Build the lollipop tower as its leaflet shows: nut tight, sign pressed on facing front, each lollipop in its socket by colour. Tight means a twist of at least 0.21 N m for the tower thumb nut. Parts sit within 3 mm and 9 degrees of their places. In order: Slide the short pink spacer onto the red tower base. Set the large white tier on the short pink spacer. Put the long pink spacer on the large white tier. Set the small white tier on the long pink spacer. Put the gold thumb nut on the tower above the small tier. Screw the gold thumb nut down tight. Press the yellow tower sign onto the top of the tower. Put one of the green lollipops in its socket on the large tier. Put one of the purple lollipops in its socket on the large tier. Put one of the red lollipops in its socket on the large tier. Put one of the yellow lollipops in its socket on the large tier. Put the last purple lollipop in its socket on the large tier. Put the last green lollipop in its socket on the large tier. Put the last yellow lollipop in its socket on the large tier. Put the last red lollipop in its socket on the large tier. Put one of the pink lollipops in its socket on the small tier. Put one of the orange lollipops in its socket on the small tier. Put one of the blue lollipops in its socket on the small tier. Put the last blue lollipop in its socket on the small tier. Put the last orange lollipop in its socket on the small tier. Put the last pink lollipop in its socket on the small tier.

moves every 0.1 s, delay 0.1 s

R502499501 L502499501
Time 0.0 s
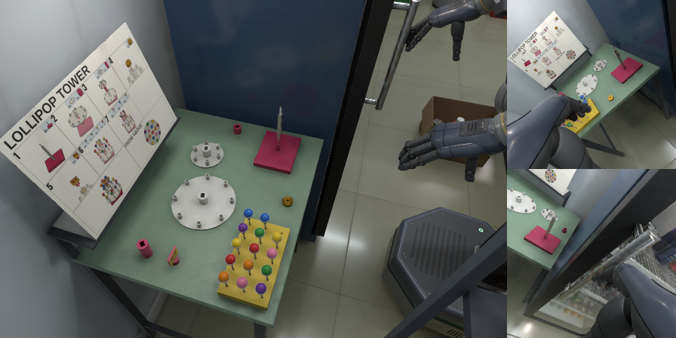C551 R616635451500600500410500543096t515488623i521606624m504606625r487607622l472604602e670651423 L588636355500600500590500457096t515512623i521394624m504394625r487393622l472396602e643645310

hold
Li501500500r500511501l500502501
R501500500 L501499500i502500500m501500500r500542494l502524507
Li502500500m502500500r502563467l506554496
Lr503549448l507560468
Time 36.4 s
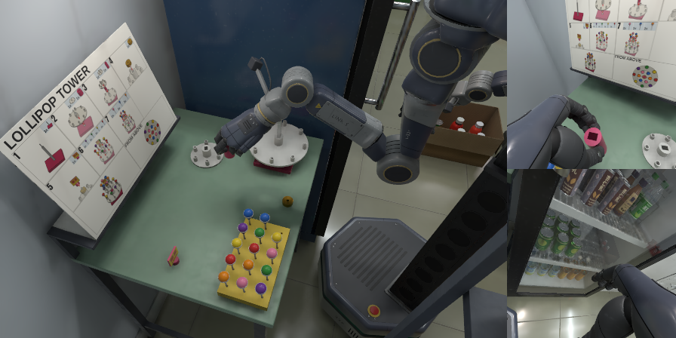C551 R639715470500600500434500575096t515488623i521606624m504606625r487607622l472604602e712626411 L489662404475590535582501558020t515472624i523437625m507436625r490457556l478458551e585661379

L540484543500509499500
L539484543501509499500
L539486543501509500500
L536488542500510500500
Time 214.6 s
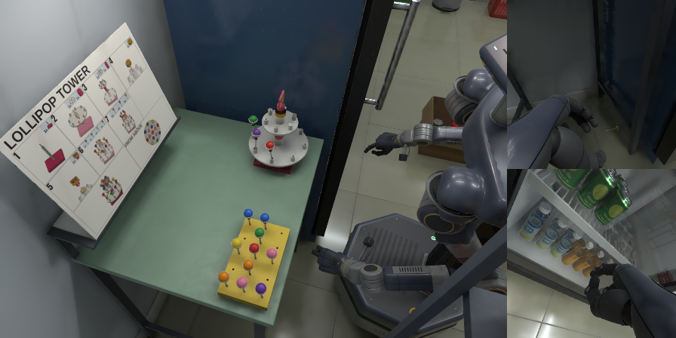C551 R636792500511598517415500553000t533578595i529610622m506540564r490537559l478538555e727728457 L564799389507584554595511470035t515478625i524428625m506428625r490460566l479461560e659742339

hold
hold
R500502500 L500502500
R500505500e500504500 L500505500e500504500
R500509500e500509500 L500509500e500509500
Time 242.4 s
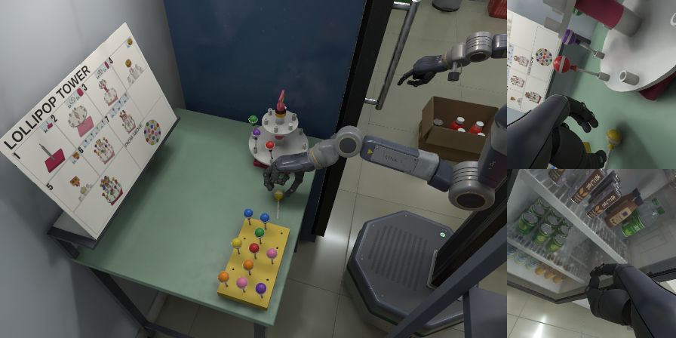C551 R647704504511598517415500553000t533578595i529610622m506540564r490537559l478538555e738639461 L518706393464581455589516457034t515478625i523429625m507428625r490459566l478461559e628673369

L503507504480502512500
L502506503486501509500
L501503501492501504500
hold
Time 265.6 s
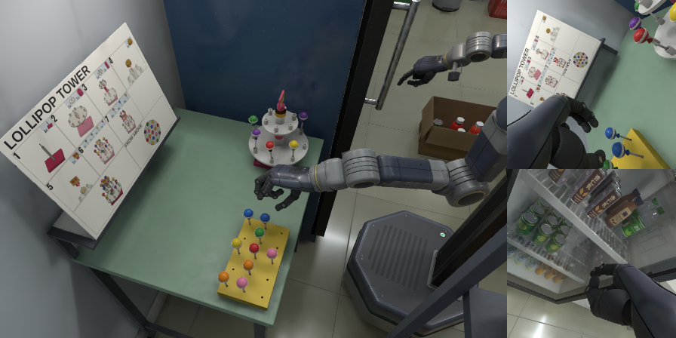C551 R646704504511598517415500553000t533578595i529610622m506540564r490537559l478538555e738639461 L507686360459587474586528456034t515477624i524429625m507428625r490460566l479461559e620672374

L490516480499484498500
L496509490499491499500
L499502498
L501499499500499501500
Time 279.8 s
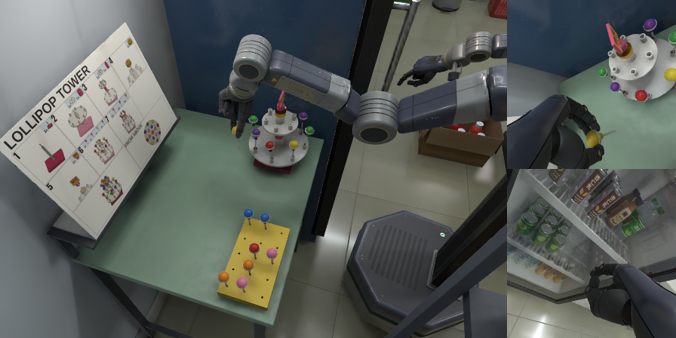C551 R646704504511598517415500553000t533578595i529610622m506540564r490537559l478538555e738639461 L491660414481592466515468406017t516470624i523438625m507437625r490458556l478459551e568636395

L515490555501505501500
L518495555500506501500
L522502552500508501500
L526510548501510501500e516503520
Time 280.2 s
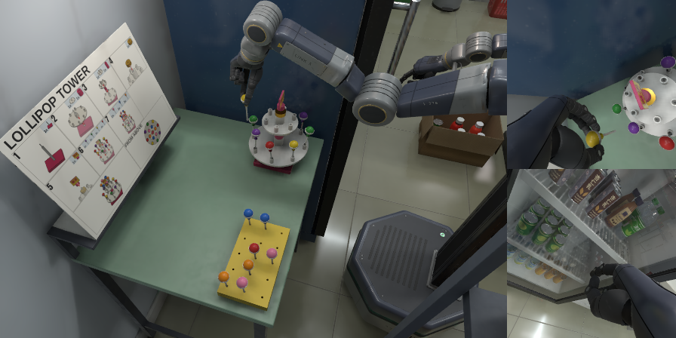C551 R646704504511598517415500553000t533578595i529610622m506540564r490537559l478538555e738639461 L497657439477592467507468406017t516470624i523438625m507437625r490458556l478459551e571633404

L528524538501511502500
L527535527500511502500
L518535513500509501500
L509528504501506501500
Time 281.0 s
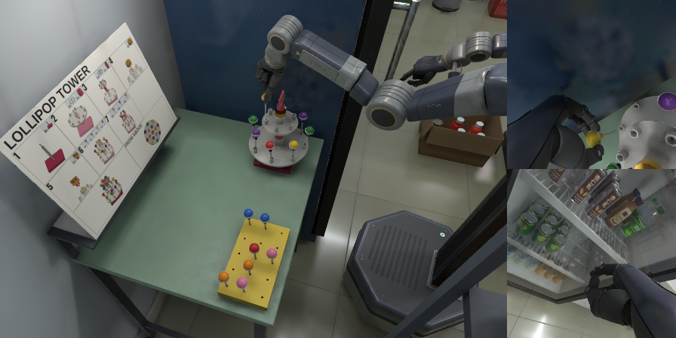C551 R646704504511598517415500553000t533578595i529610622m506540564r490537559l478538555e738639461 L510674456468591473489468406017t515469624i524438625m506437625r490457556l478459551e581642407

hold
L500499498
L500499497t500489497m500508497
L500499497
hold
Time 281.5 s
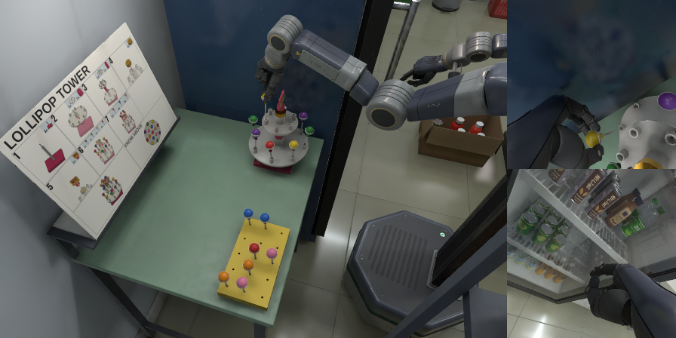C551 R647704504511598517415500553000t533578595i529610622m506540564r490537559l478538555e738639461 L509674455468591473489469406017t515469624i524438625m506437625r489457556l478459551e581642407

Lt500488497
hold
Li499504499m500509496
L502501499t500487496
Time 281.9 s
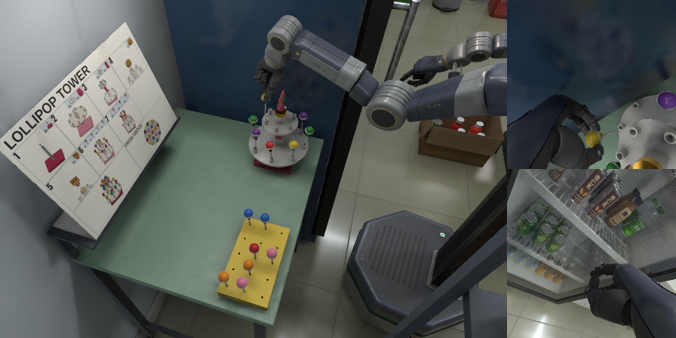C551 R647704504511598517415500553000t533578595i529610622m506540564r490537559l478538555e738639461 L509674455468591473489469406017t515469624i524438625m506437625r489457556l478459551e581642407

L503504499
L503505499
L503504499t500486496
L502504499i499505499
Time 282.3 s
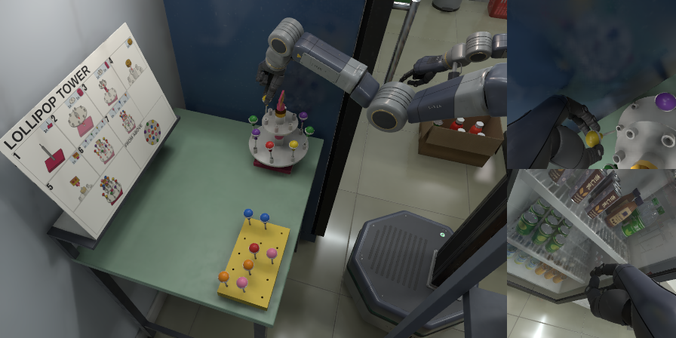C551 R647704504511598517415500553000t533578595i529610622m506540564r490537559l478538555e738639461 L510676455468591473489469406017t515469624i524438625m506437625r489457556l478459551e582644406

L501505499
L501506499
L501505499
L501505499
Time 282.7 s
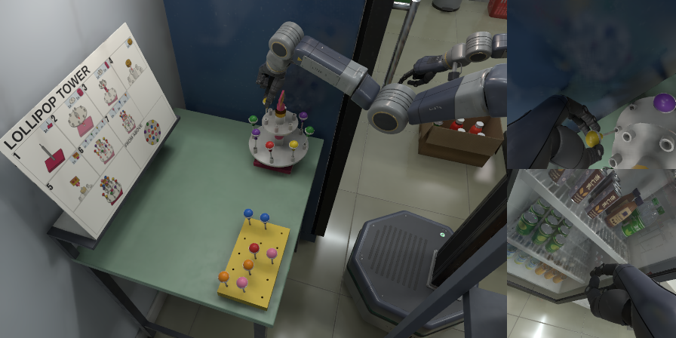C551 R647704504511598517415500553000t533578595i529610622m506540564r490537559l478538555e738639461 L511679455468591473489469406017t515469624i524438625m506437625r489457556l478459551e582645406

L500504499
L499504500
L499504500
L500504499
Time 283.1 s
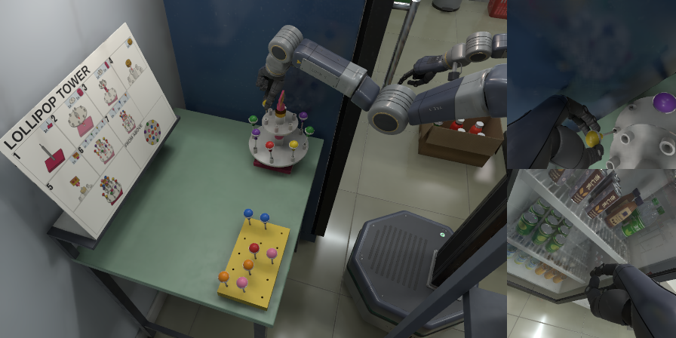C551 R647704504511598517415500553000t533578595i529610622m506540564r490537559l478538555e738639461 L510681456468591473489469406017t515469624i524438625m506437625r489457556l478459551e582645406

L501505498
L501505498
L501505499
L501505499
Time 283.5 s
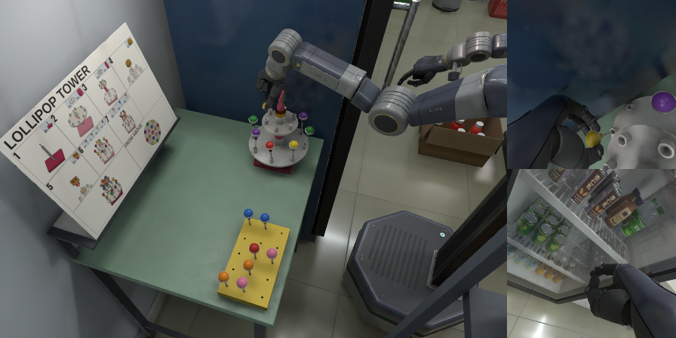C551 R647704504511598517415500553000t533578595i529610622m506540564r490537559l478538555e738639461 L510684455468591473489469406017t515469624i524438625m506437625r489457556l478459551e583646405

L501505499
hold
L501500499
hold
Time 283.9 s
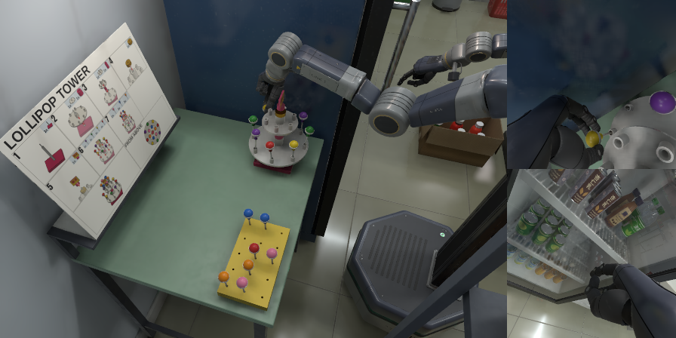C551 R647704504511598517415500553000t533578595i529610622m506540564r490537559l478538555e738639461 L510685455468591473489469406017t515469624i524438625m506437625r489457556l478459551e583646405

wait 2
Lt499493498i500502499m500505498
Lt500501500i500501500m500501500
Lt500502500i500498500m500499500
Lt500502500i500497500m500497500
Lt500503500i500496500m500496500
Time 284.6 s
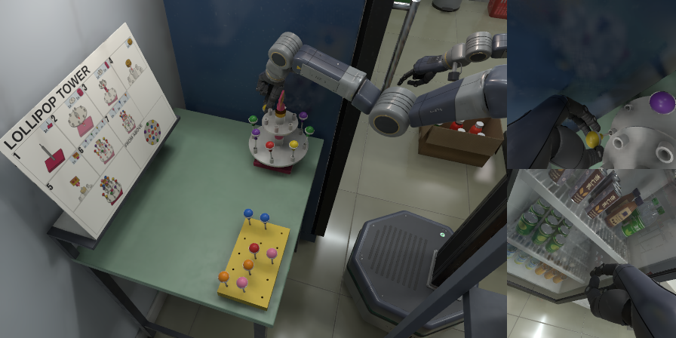C551 R647704504511598517415500553000t533578595i529610622m506540564r490537559l478538555e738639461 L510685455468591473489469406020t515472624i524437625m506436625r489457556l478459551e583646405

Lt500506500i500493500m500494500r500501502l500500502
Lt500505500r501503503l501503503
Lr500502506l501502505
Lr500501504l500501503
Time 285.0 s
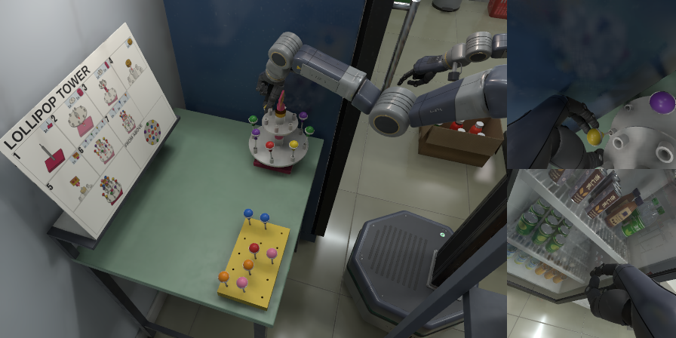C551 R647704504511598517415500553000t533578595i529610622m506540564r490537559l478538555e738639461 L510685455468591473489469406032t515476624i524430625m506429625r490459558l478461553e583646405

Lt500502500l500500502
Lr500500502l501500502
L501498499l501500502
L501496500r500500502
L501494501t500502501r500500502l500500502
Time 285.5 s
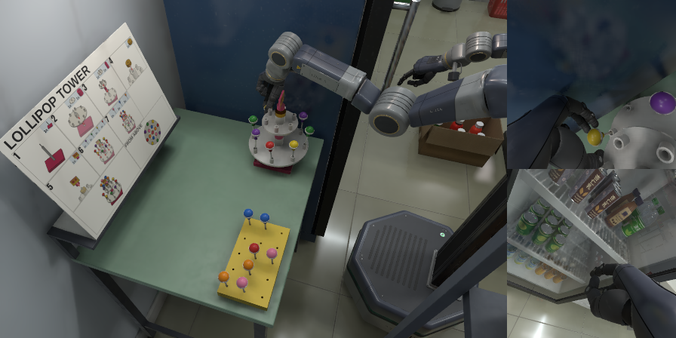C551 R647704504511598517415500553000t533578595i529610622m506540564r490537559l478538555e738639461 L510685456468591473489469406033t515477624i524429625m506429625r490460563l479461558e583646405

L501490502t500500501r500500502
L501484503t500499500r500500502
L497481498501495500500
L490480487504488500500
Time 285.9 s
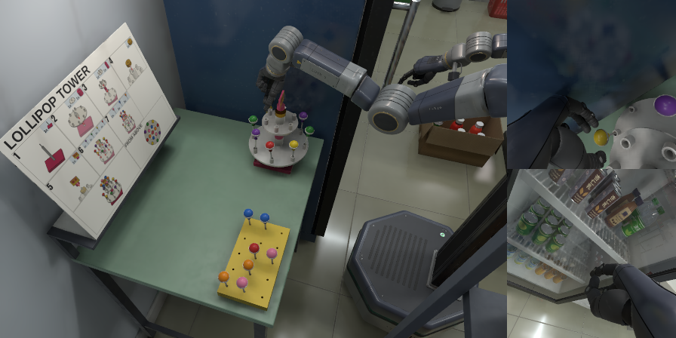C551 R647704504511598517415500553000t533578595i529610622m506540564r490537559l478538555e738639461 L510679457468591473490469405034t515478625i524429625m506429625r490460565l478461559e582644406

L483481471506480500500
L477482456507474500500
L476485447508472501500e500509488
L480489443508471502500
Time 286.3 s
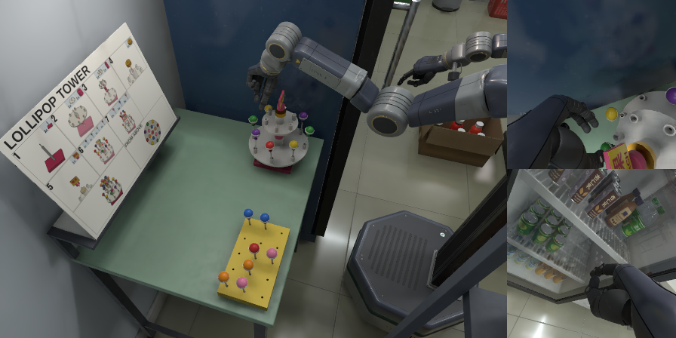C551 R647704504511598517415500553000t533578595i529610622m506540564r490537559l478538555e738639461 L502671442477594473522478405033t515477624i524429625m506429625r490460566l478461559e581647402

L484494441508471503500
L487498439507472504500
L491501439506472504500
L494504439506472505500
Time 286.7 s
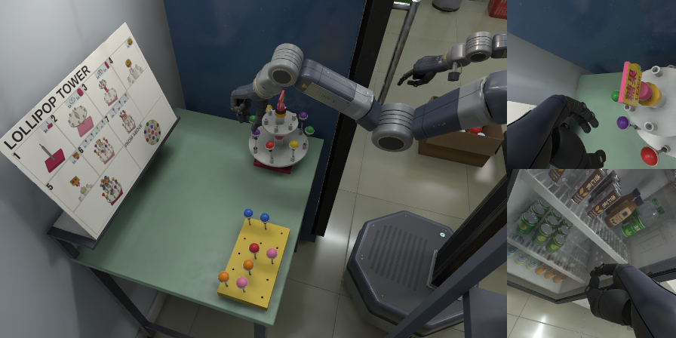C551 R647704504511598517415500553000t533578595i529610622m506540564r490537559l478538555e738639461 L496670416484596476562491422033t515477624i524429625m506429625r490460566l478461559e585654395

L497507439505473506500
L499509439504473506500
L501511440504473507500
L503513441503473507500e520514491
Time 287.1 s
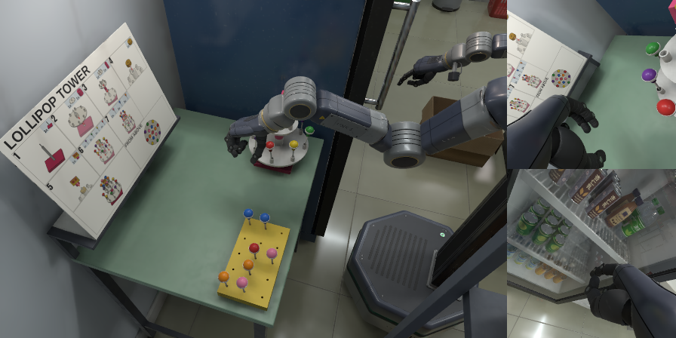C551 R647704504511598517415500553000t533578595i529610622m506540564r490537559l478538555e738639461 L494673389485596478589503454033t515477624i524429625m506429625r490460566l478461559e592661388

L506515442502473507500
L507517443501473508500
L508519444500472508500
L510522446500472508500
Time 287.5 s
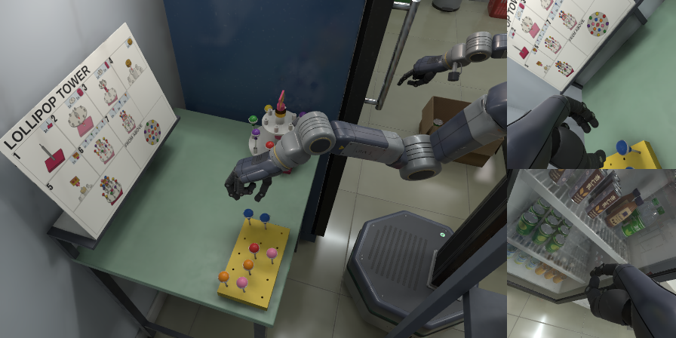C551 R647704504511598517415500553000t533578595i529610622m506540564r490537559l478538555e738639461 L497680363484595475599515495033t515477624i524429625m506429625r490460566l478461559e601667384

L510522455499475508500
L508519469498479506500
L504513484499486504500
hold
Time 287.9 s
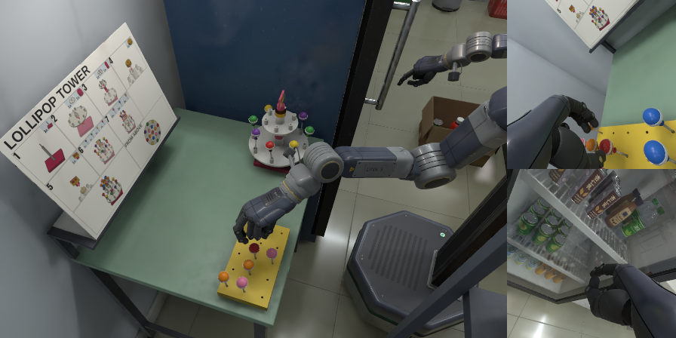C551 R646704504511598517415500553000t533578595i529610622m506540564r490537559l478538555e738639461 L500689345485594468592525529033t515477624i524429625m506429625r490460566l478461559e607669382

L501501500499499500500
hold
hold
L500510498t500492500i500508500m500508500
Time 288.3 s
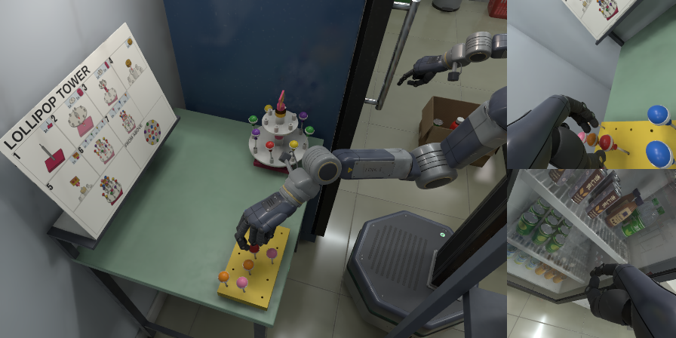C551 R646704504511598517415500553000t533578595i529610622m506540564r490537559l478538555e738639461 L500690345485593467591526531033t515477624i524429625m506429625r490460566l478461559e607669382

L499520497t500497500i500501500m500501500
L499517497t501492498i499503499m500503499r500500499l501500499
L500508499t500496500i500505500m500505500r500500501l501500500
Li500504500m500504500r500500501
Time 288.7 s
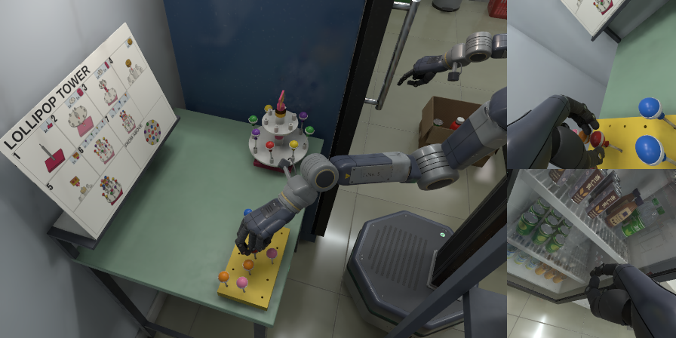C551 R646704504511598517415500553000t533578595i529610622m506540564r490537559l478538555e738639461 L500696344485593467591526531023t515471624i523433625m506433625r490460565l479461559e608669381

L501500500t500502501i500503501m500501501l500500501
Lt500498499i500500499m500501499
Lt501491497i499503499m500504498r500500498l500500498
Lt501485496i499506498m500506497r500500497
